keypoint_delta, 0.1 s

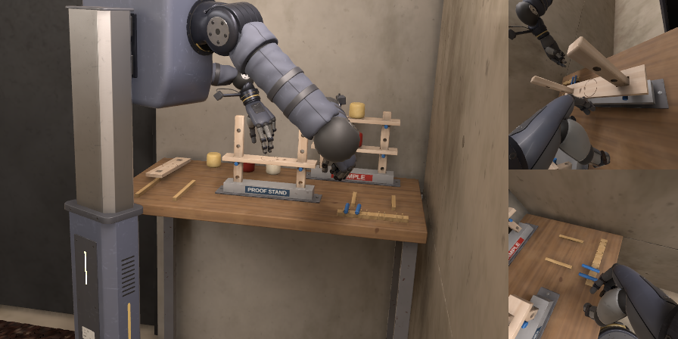R 231 453 1676, -31 76 57, 87 47 -16, 10, tips 15 29 124, 15 65 125, 7 43 74, -10 40 66, -22 39 59. L 35 446 1976, 15 97 20, -46 -11 88, 80, tips 14 1 124, 24 -94 126, 7 -94 125, -10 -40 66, -21 -39 60. Base. Camera 585, 1 26 97, 100 -3 0

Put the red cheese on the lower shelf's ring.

R500500500496497501504502499t499500500i500499500m500500499r500500500l500500500 L492508517490495507516498523t500500500i500500500m500500500r500500500l500500500 B500500500
